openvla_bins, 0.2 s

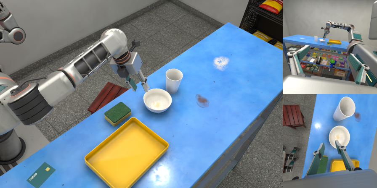R -6 -29 1134, 33 57 75, 89 7 -45, 44. L -616 -410 1249, 77 54 -33, -63 62 -46, 144. Camera 933, 5 -66 -75

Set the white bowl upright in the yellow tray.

134 138 143 128 128 128 77 128 128 128 128 128 128 255
